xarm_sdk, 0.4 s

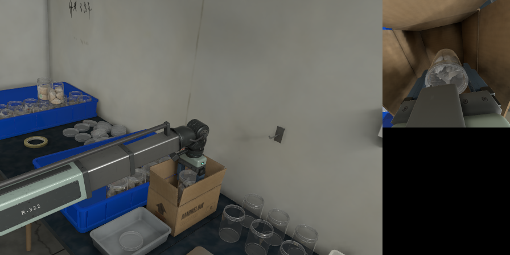R 816 -102 142, 0 0 -100, 0 -100 0, 83. Camera -34 -773 852, 70 58 -41, 68 -72 14
arm.set_servo_cartesian([816.4, -102.1, 142.2, 179.9, 0.0, -0.2])
arm.set_gripper_position(747)

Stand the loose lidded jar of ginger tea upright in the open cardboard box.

arm.set_servo_cartesian([816.6, -102.1, 96.9, 179.9, 0.0, -0.2])
arm.set_gripper_position(695)
